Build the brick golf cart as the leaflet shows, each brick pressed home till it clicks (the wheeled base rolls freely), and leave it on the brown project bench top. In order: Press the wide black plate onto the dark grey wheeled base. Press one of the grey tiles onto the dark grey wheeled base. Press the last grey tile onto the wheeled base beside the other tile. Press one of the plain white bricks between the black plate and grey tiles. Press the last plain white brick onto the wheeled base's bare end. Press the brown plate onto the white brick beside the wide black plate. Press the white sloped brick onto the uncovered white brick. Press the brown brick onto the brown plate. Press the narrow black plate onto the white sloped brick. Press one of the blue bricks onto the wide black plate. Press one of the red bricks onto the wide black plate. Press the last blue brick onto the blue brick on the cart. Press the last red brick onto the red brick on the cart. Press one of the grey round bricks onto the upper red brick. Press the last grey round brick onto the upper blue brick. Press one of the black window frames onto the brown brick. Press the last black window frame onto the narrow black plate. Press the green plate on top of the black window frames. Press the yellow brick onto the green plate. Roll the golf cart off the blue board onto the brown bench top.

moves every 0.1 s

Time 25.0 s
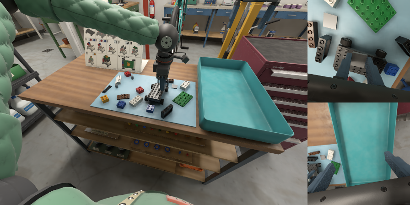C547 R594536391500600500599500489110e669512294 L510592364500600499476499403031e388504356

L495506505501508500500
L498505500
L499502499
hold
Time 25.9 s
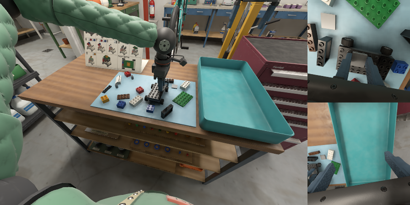C546 R594535391500600500599500489110e669511294 L509595366500600500469500405031e388506357

hold
L499500499
L499503499
L499505499
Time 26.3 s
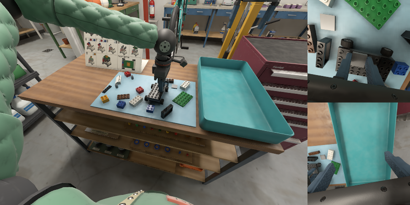C546 R594535391500600500599500488110e669511294 L510596366500600500469500405031e388507357

L499505499
L499505499
L499502499
L499500499500500500500
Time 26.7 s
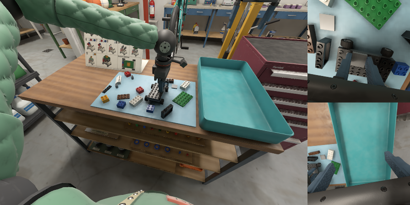C546 R594536391500600500599500488110e669512294 L510596366500600500469500405031e388507358

hold
hold
hold
L499499499
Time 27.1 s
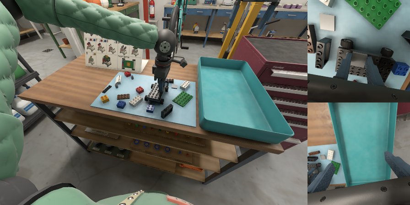C546 R594535391500600500599500489110e669511294 L510596366500600500469500405031e388507357

L499499499500500500510
hold
hold
hold
